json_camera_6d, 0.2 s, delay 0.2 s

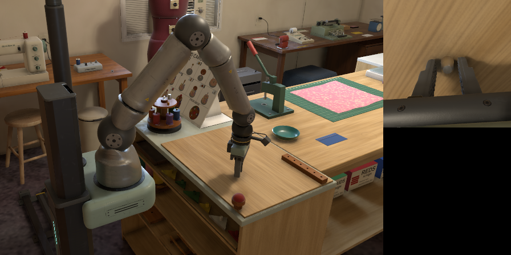R 168 158 1423, -3 90 43, -31 40 -86, 29. Base. Camera 786, 3 -90 -44
{"arm": {"position": [0.168, 0.158, 1.423], "rotation": [0.949, 0.161, -0.269, -0.312, 0.404, -0.860], "gripper": 0.029}, "base": [0.000, 0.000, 0.000]}

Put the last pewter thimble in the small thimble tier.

{"arm": {"position": [0.168, 0.159, 1.423], "rotation": [0.950, 0.160, -0.270, -0.312, 0.404, -0.860], "gripper": 0.000}, "base": [0.000, 0.000, 0.000]}
